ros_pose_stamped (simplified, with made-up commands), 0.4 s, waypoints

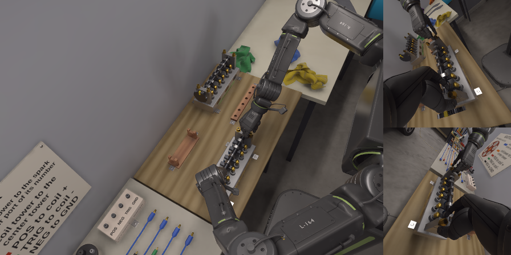R 418 -24 157, -2 -6 -100, 37 93 -6, 14, tips 13 21 105, 12 58 105, 5 36 62, -8 34 55, -18 33 50. L 439 228 158, -4 21 -98, -18 96 21, 14, tips 13 -21 104, 13 -58 105, 5 -36 62, -8 -34 55, -18 -33 49. Base. Camera 275 560 1108, 33 -45 -83, -88 -46 -10
right_pose: {position: {x: 0.4182, y: -0.0238, z: 0.1568}, orientation: {x: -0.187, y: -0.982, z: 0.031, w: 0.006}}
right_gripper: {position: 0.0136}
right_thumb: {thumb_x: 0.0128, thumb_y: 0.0209, thumb_z: 0.1046}
right_index: {index_x: 0.0124, index_y: 0.0581, index_z: 0.1049}
right_middle: {middle_x: 0.0050, middle_y: 0.0362, middle_z: 0.0622}
right_ring: {ring_x: -0.0081, ring_y: 0.0337, ring_z: 0.0554}
right_little: {little_x: -0.0182, little_y: 0.0328, little_z: 0.0495}
left_pose: {position: {x: 0.4390, y: 0.2281, z: 0.1579}, orientation: {x: 0.093, y: -0.990, z: -0.107, w: 0.010}}
left_gripper: {position: 0.0137}
left_thumb: {thumb_x: 0.0126, thumb_y: -0.0207, thumb_z: 0.1042}
left_index: {index_x: 0.0127, index_y: -0.0578, index_z: 0.1054}
left_middle: {middle_x: 0.0050, middle_y: -0.0362, middle_z: 0.0620}
left_ring: {ring_x: -0.0079, ring_y: -0.0340, ring_z: 0.0546}
left_little: {little_x: -0.0183, little_y: -0.0333, little_z: 0.0493}
base: {forward: 0.0000, left: 0.0000, turn_left: 0.000}

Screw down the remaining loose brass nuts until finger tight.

right_pose: {position: {x: 0.4219, y: -0.0232, z: 0.1587}, orientation: {x: -0.096, y: -0.995, z: 0.018, w: -0.001}}
right_gripper: {position: 0.0133}
right_thumb: {thumb_x: 0.0128, thumb_y: 0.0210, thumb_z: 0.1046}
right_index: {index_x: 0.0124, index_y: 0.0572, index_z: 0.1049}
right_middle: {middle_x: 0.0047, middle_y: 0.0363, middle_z: 0.0626}
right_ring: {ring_x: -0.0082, ring_y: 0.0336, ring_z: 0.0553}
right_little: {little_x: -0.0179, little_y: 0.0325, little_z: 0.0491}
left_pose: {position: {x: 0.4394, y: 0.2295, z: 0.1581}, orientation: {x: 0.184, y: -0.977, z: -0.102, w: 0.022}}
left_gripper: {position: 0.0147}
left_thumb: {thumb_x: 0.0127, thumb_y: -0.0206, thumb_z: 0.1043}
left_index: {index_x: 0.0121, index_y: -0.0583, index_z: 0.1046}
left_middle: {middle_x: 0.0057, middle_y: -0.0365, middle_z: 0.0611}
left_ring: {ring_x: -0.0079, ring_y: -0.0341, ring_z: 0.0548}
left_little: {little_x: -0.0180, little_y: -0.0333, little_z: 0.0488}
base: {forward: -0.0002, left: -0.0002, turn_left: 0.000}
